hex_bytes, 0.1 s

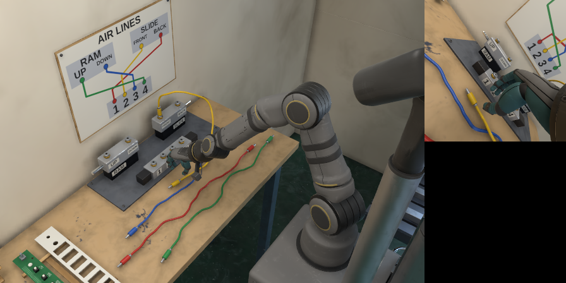R -106 986 938, -10 98 17, -85 -18 50, 28, tips 13 19 104, 18 60 106, 3 60 105. Base. Camera 1900, 0 68 73, 100 0 0

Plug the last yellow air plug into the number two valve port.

80080881886F87E8AFA6D800800800800800800800800800800800800
